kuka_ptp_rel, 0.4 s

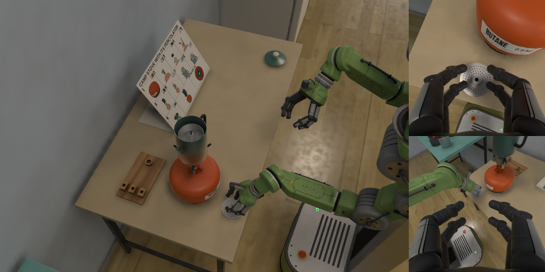R joints -2 -67 79 100 74 -105 78, 371 -22 327, 32 67 -67, 84 -53 -13, 44, tips 18 -30 147, 18 30 147, -18 30 147, -18 -30 147. L joints -1 -32 42 75 6 -67 134, 477 234 55, 47 17 -86, 34 -94 0, 36, tips 19 26 147, 18 -26 147, -18 -26 147, -18 26 147. Torso joints 749. Base. Camera 281 800 1382, 26 -50 -83, -90 -43 -3

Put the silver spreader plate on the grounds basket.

R: PTP_REL {A1 0.03, A2 -0.12, A3 -0.04, A4 0.16, A5 0.01, A6 0.02, A7 -0.05}
R: GRIP(44.0)
L: PTP_REL {A1 0.21, A2 3.70, A3 -3.01, A4 -4.32, A5 -2.31, A6 4.39, A7 -0.58}
L: GRIP(16.1)
L: SET_thumb({thumb_x 0.0, thumb_y -11.0, thumb_z 0.2})
L: SET_index({index_x 0.0, index_y 9.8, index_z 0.0})
L: SET_middle({middle_x 0.0, middle_y 9.0, middle_z 0.0})
L: SET_ring({ring_x 0.0, ring_y -9.8, ring_z 0.0})
